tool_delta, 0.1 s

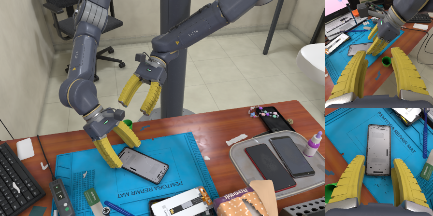R -110 645 494, 55 77 -33, -52 0 -86, 72. L -92 553 614, -43 49 -76, -87 0 50, 64. Camera 669, 0 67 74, 100 0 0

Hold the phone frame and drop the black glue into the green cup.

R504503506490501511497 L516470463491494505516
